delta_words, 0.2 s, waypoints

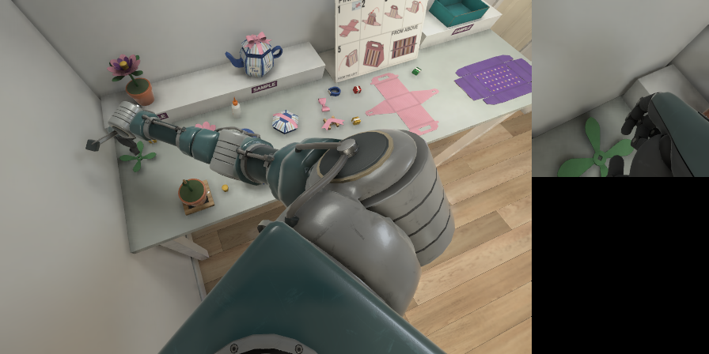R -457 673 419, -8 99 -10, -78 0 63, 15, tips 17 26 106, 17 68 108, 6 44 74, -10 40 66, -21 39 60. Base. Head -50 65. Camera 742, 0 91 42, 100 0 0

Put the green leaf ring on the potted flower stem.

R down 21 near 1 tipaway 0 open 1t500500500i500500500m500500499r500500500l500500500 B500500500
